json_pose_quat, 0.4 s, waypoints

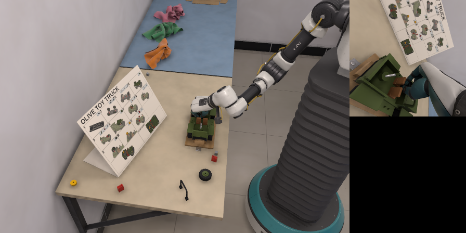R 364 -499 869, -32 -20 -93, 51 -86 2, 0, tips 16 37 125, 16 55 126, 6 44 68, -10 41 61, -22 40 55. Base. Camera 1227 88 1877, -54 -46 -70, -64 77 -1
{"arm": {"position": [0.364, -0.499, 0.869], "rotation": [0.058, 0.947, 0.257, -0.185], "gripper": 0.000, "thumb": [0.016, 0.037, 0.125], "index": [0.016, 0.055, 0.126], "middle": [0.006, 0.044, 0.068], "ring": [-0.010, 0.041, 0.061], "little": [-0.022, 0.040, 0.055]}, "base": [0.000, 0.000, 0.000]}

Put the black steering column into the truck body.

{"arm": {"position": [0.365, -0.498, 0.862], "rotation": [0.057, 0.945, 0.257, -0.194], "gripper": 0.001, "thumb": [0.017, 0.041, 0.123], "index": [0.017, 0.051, 0.124], "middle": [0.006, 0.043, 0.068], "little": [-0.021, 0.040, 0.055]}}
